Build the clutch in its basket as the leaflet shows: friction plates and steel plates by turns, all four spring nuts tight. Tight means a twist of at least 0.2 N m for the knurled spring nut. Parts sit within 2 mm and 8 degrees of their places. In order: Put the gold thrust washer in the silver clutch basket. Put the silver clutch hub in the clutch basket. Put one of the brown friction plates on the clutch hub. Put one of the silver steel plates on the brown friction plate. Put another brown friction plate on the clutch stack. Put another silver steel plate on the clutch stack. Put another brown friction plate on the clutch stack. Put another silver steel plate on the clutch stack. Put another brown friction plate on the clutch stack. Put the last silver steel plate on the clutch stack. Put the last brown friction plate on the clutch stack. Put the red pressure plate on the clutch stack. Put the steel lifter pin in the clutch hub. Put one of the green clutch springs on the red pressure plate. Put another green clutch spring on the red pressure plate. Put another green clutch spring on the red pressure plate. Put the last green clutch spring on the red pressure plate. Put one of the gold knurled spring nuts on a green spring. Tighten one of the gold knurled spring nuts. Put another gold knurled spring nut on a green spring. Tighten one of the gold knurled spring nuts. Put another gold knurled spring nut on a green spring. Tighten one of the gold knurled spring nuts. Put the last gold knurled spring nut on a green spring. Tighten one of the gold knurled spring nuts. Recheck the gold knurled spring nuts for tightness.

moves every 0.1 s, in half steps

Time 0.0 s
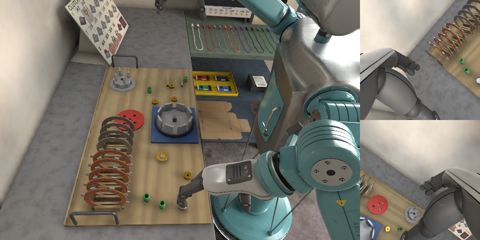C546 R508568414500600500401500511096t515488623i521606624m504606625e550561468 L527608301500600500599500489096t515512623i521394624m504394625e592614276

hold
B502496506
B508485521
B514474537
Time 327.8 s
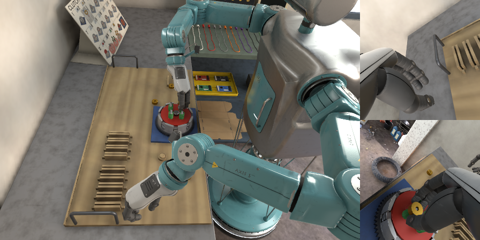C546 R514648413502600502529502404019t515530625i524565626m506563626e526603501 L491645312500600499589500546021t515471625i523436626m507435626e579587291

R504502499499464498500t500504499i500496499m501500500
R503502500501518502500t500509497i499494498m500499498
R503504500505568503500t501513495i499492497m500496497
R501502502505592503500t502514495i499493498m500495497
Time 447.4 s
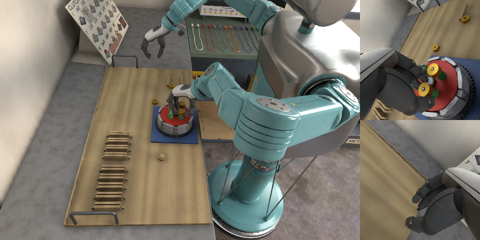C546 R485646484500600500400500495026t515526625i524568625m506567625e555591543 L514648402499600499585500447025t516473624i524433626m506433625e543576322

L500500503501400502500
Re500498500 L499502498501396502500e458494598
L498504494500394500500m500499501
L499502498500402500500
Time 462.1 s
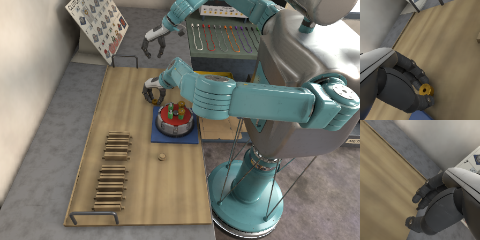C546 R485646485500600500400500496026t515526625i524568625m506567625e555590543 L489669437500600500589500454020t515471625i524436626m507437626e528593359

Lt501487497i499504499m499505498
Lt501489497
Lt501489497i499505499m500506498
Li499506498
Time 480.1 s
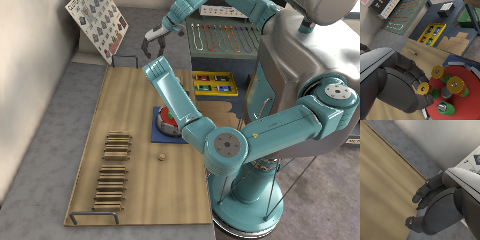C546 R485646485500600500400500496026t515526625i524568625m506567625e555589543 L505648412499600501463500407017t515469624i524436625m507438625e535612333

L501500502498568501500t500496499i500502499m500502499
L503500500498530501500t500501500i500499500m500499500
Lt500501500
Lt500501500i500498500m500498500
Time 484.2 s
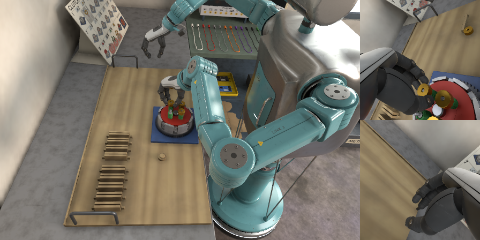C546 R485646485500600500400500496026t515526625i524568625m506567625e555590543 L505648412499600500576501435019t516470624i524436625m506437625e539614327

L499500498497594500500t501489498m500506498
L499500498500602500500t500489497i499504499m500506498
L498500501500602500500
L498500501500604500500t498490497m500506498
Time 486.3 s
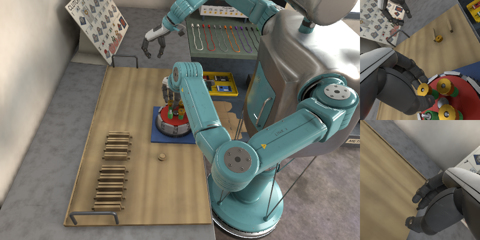C546 R485646485500600500400500496026t515526625i524568625m506567625e555590543 L505648412499600500552500415021t516472624i524435625m506436626e540614324

L498498501503410500500t499499500m501500500
L498498501502446499500t501496498i500502499m500502498
L500500500500496500500t502491497i500504499m500504498
L500502500497552500500t502488497i499505499m500505498
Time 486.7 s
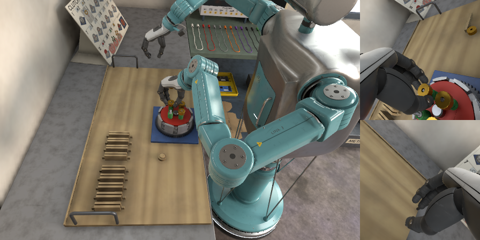C546 R485646485500600500400500496026t515526625i524568625m506567625e555590543 L505648412499600501581501441019t515471624i524435625m506437625e539615327

L500500500497590500500t502493499i500502500m500503499
L500500500500602500500m500503499
L498500501500602500500t500492498i500503499m500504498
L498500501498602501500t500491497m500505498
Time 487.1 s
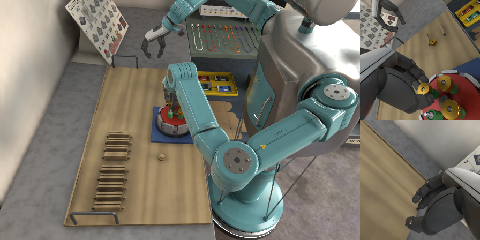C546 R485646484500600500400500496026t515526625i524568625m506567625e555590543 L505648412499600500524500403018t517469624i524436625m506437625e539614325

L500500500498606501500t500489497i499504499m500505498
L501500502500606500500
L501498502500594500500t500493498i499503499m500503499
L501498502498558501500t500499500i500501500m500501500
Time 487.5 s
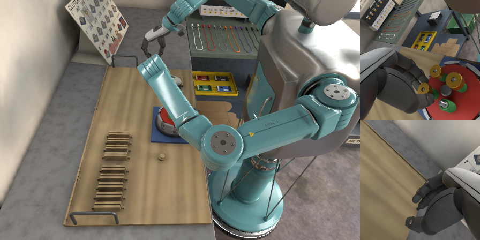C546 R485646485500600500400500496026t515526625i524568625m506567625e555590543 L505648412499600501452500412018t517469624i523436625m506437625e534614338

L501500502498510501500t500501500i500499500m500499500
L502500499498452501500t500501500i500498500m500498500
L500500497500412500500t500501500e528502426
L502500499502396499500
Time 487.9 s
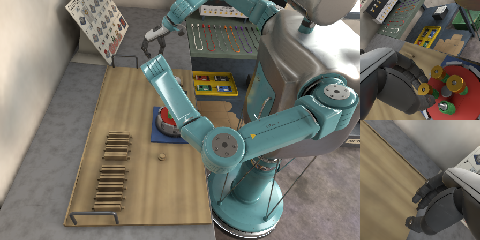C546 R485646485500600500400500496026t515526625i524568625m506567625e555590543 L505648412499600500475499403022t517472624i524434625m506435625e536614333

L500500500503394500500
L501500502503396500500i500501500
L503500500503400500500t498496500m500503500
L500500500503398500500t498494500i500503501m500504501
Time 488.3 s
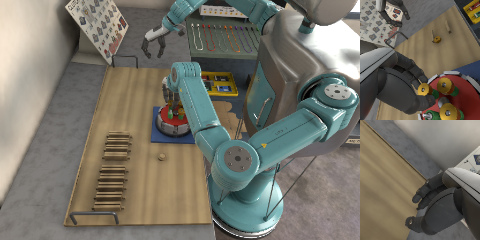C546 R485646485500600500400500496026t515526625i524568625m506567625e555590543 L505648412499600499549500413021t517472625i523435625m506436625e540612324

L500498500503404500500m500502500
L498498501503438500500t500499499i500499500
L498500501500484500500t501493498i500501499m500504498
L500500500499542498500t502487496i500503498m500506497
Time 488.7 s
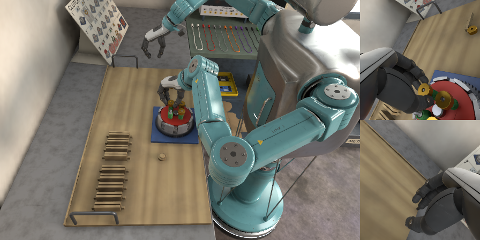C546 R485646485500600500400500496026t515526625i524568625m506567625e555590543 L505648412498600500582501443020t514471625i524435625m506437626e538613327

L500500500499584498500t503484495i499506498m500507497
L500500500500600500500t502486496
L500498503500602500500
L500498503498604501500t500487496
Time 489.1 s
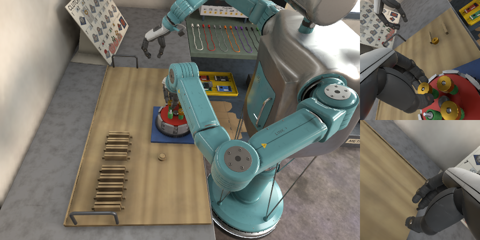C546 R485646484500600500400500496026t515526625i524568625m506567625e555590543 L505648412499600500528500404017t517469624i523436625m507438625e539612325

L501498502498606501500
L501498502500606500500
L501498502500600500500t500490497i500504499m500504498
L501498502500566500500t500497500i500501500m500501500
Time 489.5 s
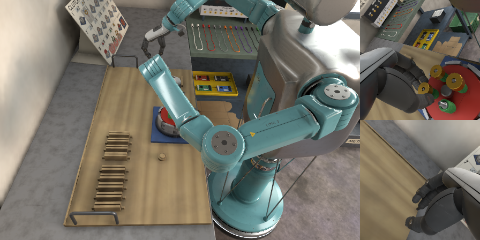C546 R485646485500600500400500496026t515526625i524568625m506567625e555590543 L505648412499600501454500411017t517469624i524436625m507438625e534613337

L503498500498528501500t500501500i500499500m500499500
Lm500498500
Lt500501500i500498500m500498500
Li500498500m500498500
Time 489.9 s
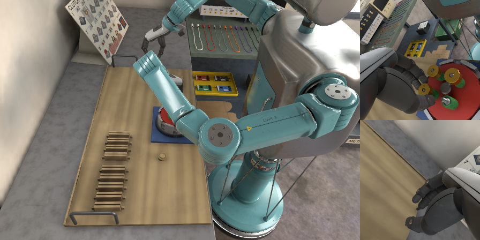C546 R485646485500600500400500496026t515526625i524568625m506567625e555590543 L505648413498600501444500417022t517472625i524434625m507436625e533612341

Li500499500
L500500500500494500500t500500499i500501500
L500502500500458500500
L499502498500418500500e524500432
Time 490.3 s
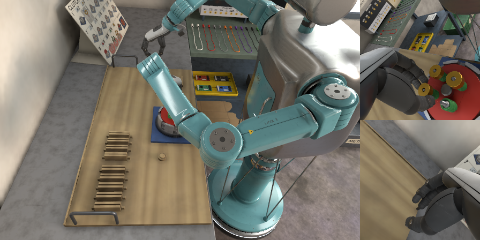C546 R485646485500600500400500496026t515526625i524568625m506567625e555590543 L505648413498600500463499407023t517472624i524435625m507434625e534613338

L500500497502398499500
L502498499503394500500
L501500502503396500500
L501498502504398499500t498499500i500499500m500502500e515512480
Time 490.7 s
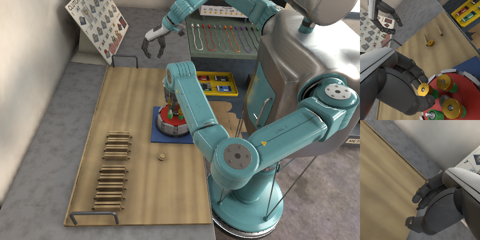C546 R485646485500600500400500496026t515526625i524568625m506567625e555590543 L505648412498600499529500404023t517472624i524434625m507434625e539611324

L500500500504398499500t498497500m500505500
L500500500503400500500
L498498501503430500500t500501500i500499500m500501499
L500498503500474500500t502496499i500501500m499502499
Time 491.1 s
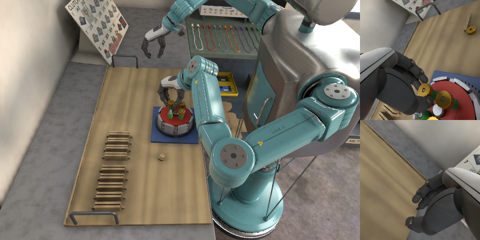C546 R485646485500600500400500496026t515526625i524568625m506567625e555589543 L505648412498600501582502442022t514472624i524433625m507437626e539614327

L501500502497532500500t502490497i499504499m499504498
L500502500497578500500t502491498m500503499
L499500498500598500500t501494499i500502500
L499500498500602500500t500493499m500503499
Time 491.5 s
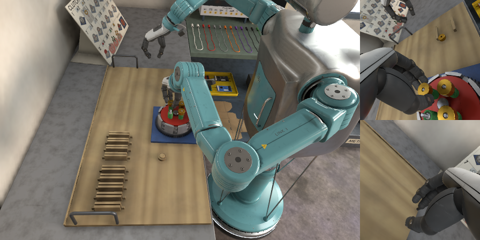C546 R485646484500600500400500496026t515526625i524568625m506567625e555589543 L505648412499600500541500409019t517470624i523435625m506437625e540613324

L498500501500604500500t499492498i500503499m500504498
L500500503498606501500t499491497i499504499m500505498
L501500502498606501500t499490497
L501500502498604501500t499491497
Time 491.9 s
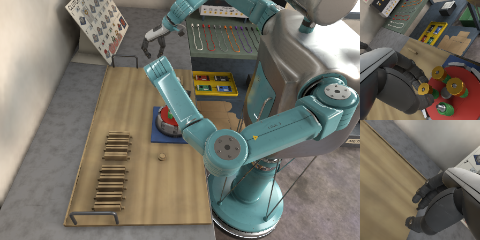C546 R485646485500600500400500496026t515526625i524568625m506567625e555589543 L505648412498600500465500406018t517469624i523436625m506437625e536613333

L501500502500574500500t500496499i500501499m500502499
Lt500501500i501500500m500499500
L502500499497474500500t500501500i500498500
L502500499497426500500t500501500i500498500m500498500
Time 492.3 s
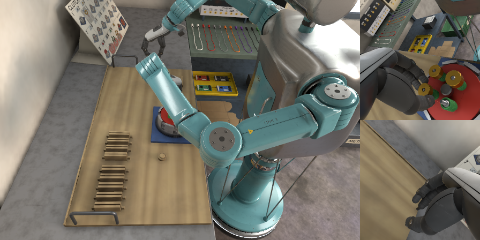C546 R485646485500600500400500496026t515526625i524568625m506567625e555589543 L505648412499600500459500409021t517472624i524435625m506436625e534613338

L502500499500400500500
L502500499503394500500i501500500e529492431
L500500500503396500500i500502500
L500500500503398500500t498500500i500498501
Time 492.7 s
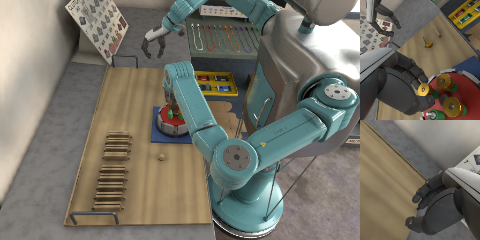C546 R485646485500600500400500496026t515526625i524568625m506567625e555590543 L505648412498600499534500406022t517472624i524435625m506435625e539612325

L501500502502398499500t498496501i500502501m500504501
L501498502502396499500t499501501i500503501
L500498500503424500500i500505500m500505500
L500500500503464500500i500506500m500500499
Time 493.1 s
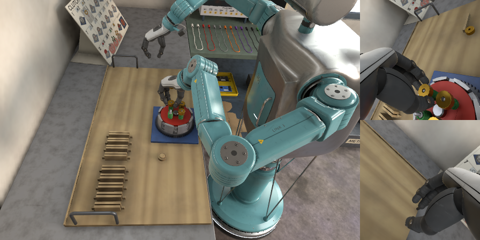C546 R485646485500600500400500496026t515526625i524568625m506567625e555590543 L505648413499600501582501443021t515473625i524437626m506437626e538612326

L500502500500520500500t500497499i500502500m500502499
L502502499497572500500t501491498i499503499m500505498
L500500497497598500500t501487497i499505498m500507498
L499500498500602500500t501485496i498508497m500508497
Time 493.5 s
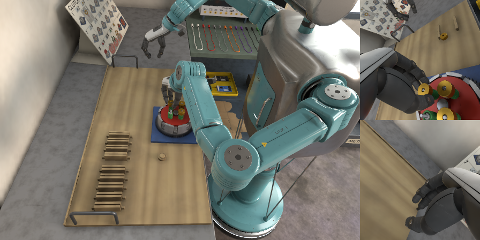C546 R485646485500600500400500496026t515526625i524568625m506567625e555590543 L505648412499600499544500410017t516470624i524438626m507438626e540611324

L500500500500602500500
L500500500500606500500t499487496
L500498500500606500500
L500498500500606500500t499488497i499507498
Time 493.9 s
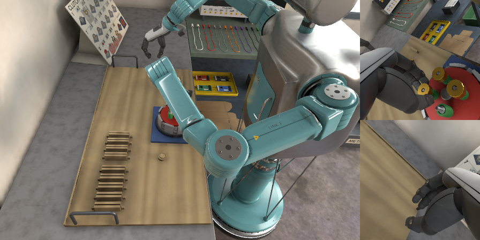C546 R485646485500600500400500496026t515526625i524568625m506567625e555590543 L505648412499600500478500402017t516470624i524438625m507438625e536612332

L500498500500580500500t500494499i500503499m500503499
L498498501498540501500t501500500i500499500m500499500
L500498500498512501500t500501500
Lt500501500i500498500m500498500
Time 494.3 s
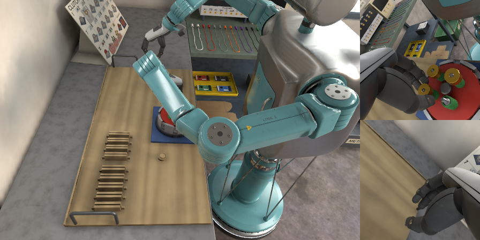C546 R485646484500600500400500496026t515526625i524568625m506567625e555590543 L505648412499600500444500417021t516472625i524436626m507436626e532612341

L500500500t500502500i500498500m500498500
Lt500502500i500497500m500497500
hold
Lt499500500m500498500
L500500500501474502500
L499500498501430502500e522502438
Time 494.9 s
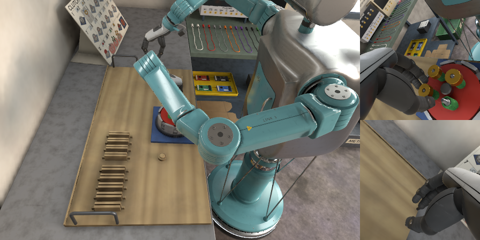C546 R485646485500600500400500496026t515526625i524568625m506567625e555590543 L505648413499600500445499416025t516474625i524433626m507433626e533612339

L500500497502402499500
L502500499502396499500
L501500502503396500500
L501498502503398500500e518504468
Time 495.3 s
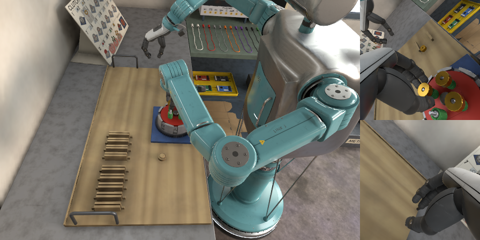C546 R485646485500600500400500496026t515526625i524568625m506567625e555590543 L505648412498600499522499402025t515473625i524433626m507433626e539611325

L501500502504398499500t500493500i500506500m500506500
L500500500503396500500
L498498501503416500500t500493500i500506500m500506500
L498498501503454500500t501495498i499503499m499503498
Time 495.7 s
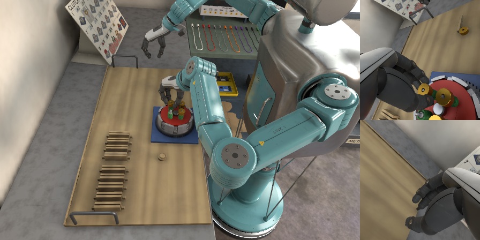C546 R485646485500600500400500496026t515526625i524568625m506567625e555590543 L505648412499600500580501440019t514471626i524437626m507436627e539613326

L500500500500508500500t502489496i499504498m499505497
L500502500497562500500t503484495i499506498m499506497
L500500500497594500500i499506498
L498498501500602500500t501486496i499507498
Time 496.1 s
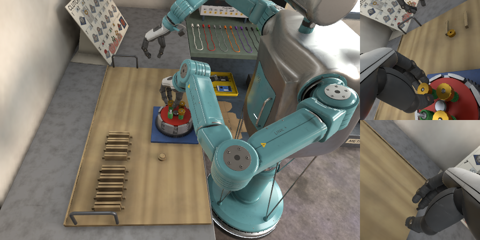C546 R485646484500600500400500496026t515526625i524568625m506567625e555590543 L505648412499600499555500417017t516469624i524437626m506437625e540612324

L498498501500602500500
L498498501500604500500
L498498501500606500500
L500498500498608501500
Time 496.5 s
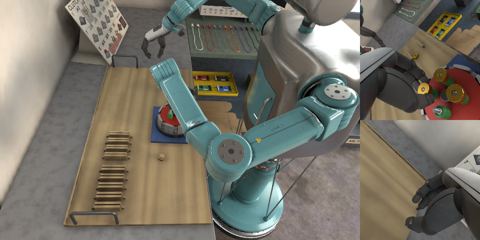C546 R485646485500600500400500496026t515526625i524568625m506567625e555590543 L505648412499600500482500402017t517469625i524437626m506437625e536613331

L501498502498588501500t499492498i499504499m500503499
L501498502500548500500t500499500i500501500m500501500
L501498502500498500500t500501500i500499500m500499500
L500500500498444501500t500501500i500498500m500498500
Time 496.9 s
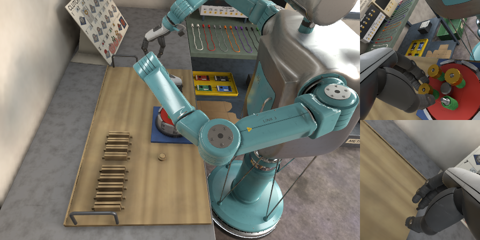C546 R485646485500600500400500496026t515526625i524568625m506567625e555590543 L505648413499600501448500414020t517471625i524436626m506437626e533613339

L502500499498408501500t499501500i500497500m500497500
L502500499502396499500t500501500i500497500m500497500e531494427
L502500499502396499500t500502500m500497500
L502500499502398499500e519502467
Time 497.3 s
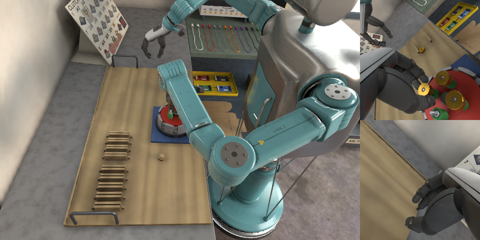C546 R485646484500600500400500496026t515526625i524568625m506567625e555590543 L505648412499600499518499402025t517473625i524433626m506434626e539612326

L501500502503398500500t498493499i499507499m501506499e510520490
L501500502503396500500m501506499
L498498501503410500500m500505500
L497498500503446500500t501496499i500501500m500502499
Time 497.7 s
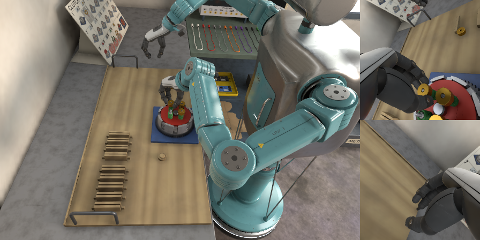C546 R485646485500600500400500496026t515526625i524568625m506567625e555590543 L505648412499600500578501438019t514471625i524437626m507436626e539615327

L500500500500496500500t503490497i499503499m499503498
L500500500497552500500t504485495i499505498m500505497
L500500500497590500500
L500498500500602500500t502486496i499507498m500506498
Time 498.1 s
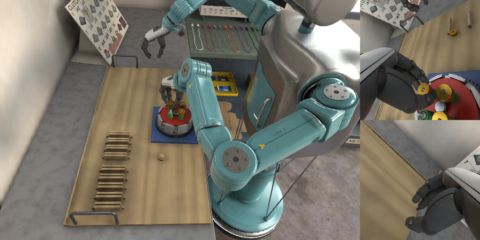C546 R485646484500600500400500496026t515526625i524568625m506567625e555590543 L505648412499600499566500424018t516469624i524437625m506437625e540614325

L498498501500602500500
L498498501500602500500
L500498500500606500500
L500500500498606501500
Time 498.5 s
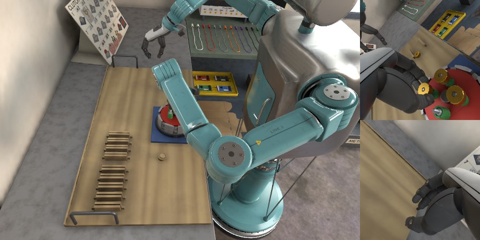C546 R485646485500600500400500496026t515526625i524568625m506567625e555590543 L505648412499600500486500401017t516469624i524437625m506437625e537614331

L501498502498594501500t500491498i499505499m500503499
L501498502500558500500t500498500i500501500m500501500
L501498502500522500500t500501500i500499500m500499500
L502500499t500501500i500498500m500498500
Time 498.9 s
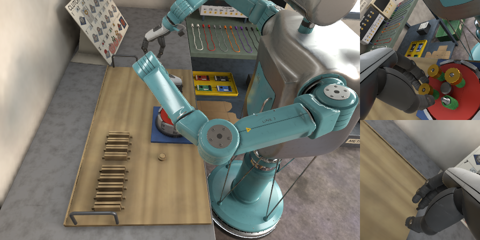C546 R485646485500600500400500496026t515526625i524568625m506567625e555590543 L505648413499600501444501417019t516471625i524436626m506437625e533613341

Li500498500m500498500
L500500500498500501500t500501500i500498500m500498500
Li500498500m500498500
Lm500499500
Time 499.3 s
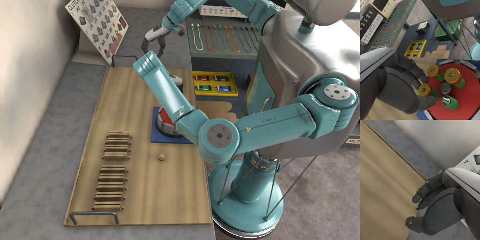C546 R485646485500600500400500496026t515526625i524568625m506567625e555590543 L505648413499600500444500417024t516473625i524433626m506434625e533613341

L500502500
L500504500500488500500
L500504500500448500500
L500502497500412500500e529502425
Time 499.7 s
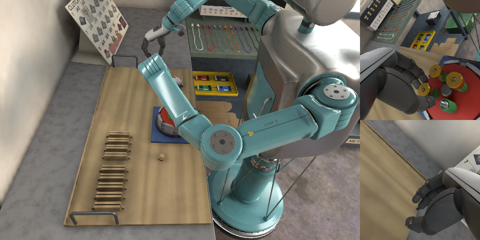C546 R485646485500600500400500496026t515526625i524568625m506567625e555590543 L505648413498600499466499406025t516473625i524433626m506434625e534614337

L500500497502396499500
L502498499503394500500t499500500m500499500
L501500502503396500500
L501500502503398500500t499495499i500504499m500503500
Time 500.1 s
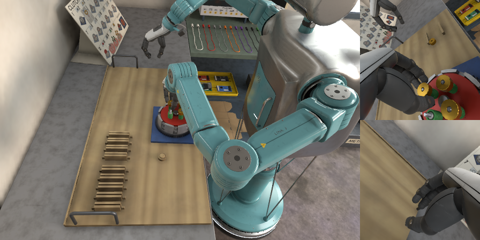C546 R485646485500600500400500496026t515526625i524568625m506567625e555590543 L505648412499600499541500409025t516473625i524433626m506433625e540613325

L501498502504398499500t499493499i500506499m500505500
L500498500504404499500i500505500
L498498501503438500500t500499500i500499500m500501500
L498500501500486500500t502495499i499501500m500502499
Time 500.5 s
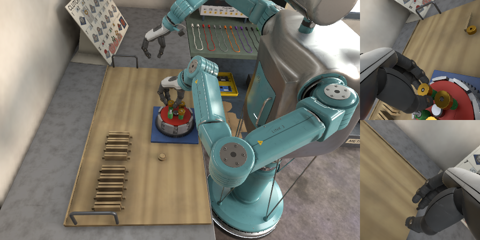C546 R485646485500600500400500496026t515526625i524568625m506567625e555590543 L505648412499600500583501444020t514471625i524436625m506436626e538613327

L500500500498542501500t503489497i499503499m500504498
L500500500497584500500t503486495i499505498m500505497
L500500500500600500500t502487496
L498498501500602500500t501487496i499507498m500506498
